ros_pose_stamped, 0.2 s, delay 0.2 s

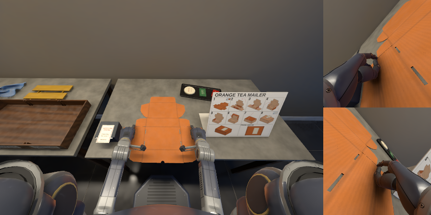R 412 -221 791, 29 -16 -94, 96 -2 29, 0, tips 33 78 94, 29 110 121, 5 40 64, -9 37 59, -22 37 54. L 417 206 791, 29 15 -95, -96 0 -29, 0, tips 32 -78 95, 29 -110 121, 5 -40 64, -10 -38 59, -22 -38 54. Base. Head 0 52. Camera 106 0 1484, 62 0 -78, 0 -100 0
right_pose: {position: {x: 0.4125, y: -0.2211, z: 0.7907}, orientation: {x: 0.711, y: 0.683, z: 0.049, w: 0.160}}
right_gripper: {position: 0.0000}
right_thumb: {thumb_x: 0.0331, thumb_y: 0.0779, thumb_z: 0.0942}
right_index: {index_x: 0.0286, index_y: 0.1098, index_z: 0.1211}
right_middle: {middle_x: 0.0053, middle_y: 0.0405, middle_z: 0.0640}
right_ring: {ring_x: -0.0095, ring_y: 0.0372, ring_z: 0.0591}
right_little: {little_x: -0.0217, little_y: 0.0373, little_z: 0.0544}
left_pose: {position: {x: 0.4172, y: 0.2060, z: 0.7911}, orientation: {x: -0.704, y: 0.690, z: -0.051, w: 0.156}}
left_gripper: {position: 0.0000}
left_thumb: {thumb_x: 0.0324, thumb_y: -0.0778, thumb_z: 0.0948}
left_index: {index_x: 0.0290, index_y: -0.1102, index_z: 0.1211}
left_middle: {middle_x: 0.0054, middle_y: -0.0401, middle_z: 0.0642}
left_ring: {ring_x: -0.0098, ring_y: -0.0375, ring_z: 0.0589}
left_little: {little_x: -0.0222, little_y: -0.0378, little_z: 0.0543}
base: {forward: 0.0000, left: 0.0000, turn_left: 0.000}
head: {pan: 0.000, tilt: 0.899}

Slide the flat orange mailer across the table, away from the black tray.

right_pose: {position: {x: 0.4083, y: -0.2204, z: 0.7872}, orientation: {x: 0.710, y: 0.686, z: 0.042, w: 0.155}}
right_thumb: {thumb_x: 0.0333, thumb_y: 0.0781, thumb_z: 0.0945}
right_index: {index_x: 0.0293, index_y: 0.1028, index_z: 0.1240}
right_middle: {middle_x: 0.0053, middle_y: 0.0396, middle_z: 0.0638}
right_ring: {ring_x: -0.0095, ring_y: 0.0373, ring_z: 0.0590}
right_little: {little_x: -0.0214, little_y: 0.0374, little_z: 0.0544}
left_pose: {position: {x: 0.4135, y: 0.2055, z: 0.7891}, orientation: {x: -0.704, y: 0.692, z: -0.046, w: 0.153}}
left_thumb: {thumb_x: 0.0323, thumb_y: -0.0778, thumb_z: 0.0948}
left_index: {index_x: 0.0297, index_y: -0.1037, index_z: 0.1231}
left_middle: {middle_x: 0.0053, middle_y: -0.0407, middle_z: 0.0637}
left_ring: {ring_x: -0.0096, ring_y: -0.0378, ring_z: 0.0582}
left_little: {little_x: -0.0219, little_y: -0.0378, little_z: 0.0550}
base: {forward: -0.0002, left: 0.0001, turn_left: 0.000}
